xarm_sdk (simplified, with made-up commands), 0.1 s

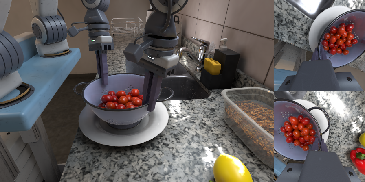R 633 -218 272, -11 8 -99, 65 -75 -13, 7. L 507 -60 268, 2 -27 -96, 62 -75 22, 6. Camera 582 -571 506, 6 88 -48, 100 -7 -2
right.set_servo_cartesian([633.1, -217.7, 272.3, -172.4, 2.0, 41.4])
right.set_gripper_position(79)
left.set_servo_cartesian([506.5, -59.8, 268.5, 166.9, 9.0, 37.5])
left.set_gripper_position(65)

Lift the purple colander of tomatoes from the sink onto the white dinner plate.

right.set_servo_cartesian([633.6, -216.9, 270.1, -173.3, 1.8, 40.8])
right.set_gripper_position(345)
left.set_servo_cartesian([506.2, -60.9, 266.4, 168.0, 8.9, 36.7])
left.set_gripper_position(341)
